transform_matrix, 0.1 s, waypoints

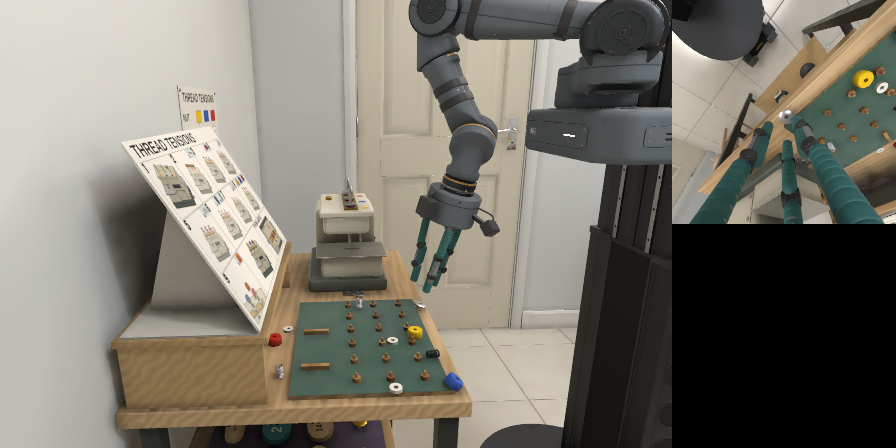R 363 -1 59, 24 -12 -97, 9 99 -10, 34. Base. Camera 561 832 413, -2 -96 -26, -100 2 -2
matrix: -0.968 0.088 0.235 0.363 0.062 0.991 -0.115 -0.001 -0.243 -0.097 -0.965 0.059; gripper: 0.034
base: 0.000 0.000 0.000

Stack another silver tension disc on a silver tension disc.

matrix: -0.848 -0.450 0.280 0.365 -0.472 0.881 -0.014 0.000 -0.241 -0.144 -0.960 0.052
